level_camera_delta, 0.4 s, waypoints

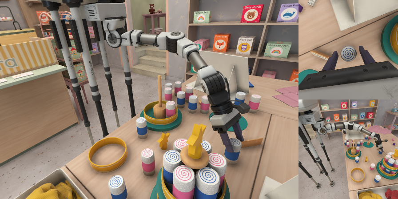R 277 423 411, 32 86 -39, -77 -1 -63, 66. Base. Camera 1274, -3 49 87, 100 6 0

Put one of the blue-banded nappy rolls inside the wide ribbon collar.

R500510500500500500465 B500500500
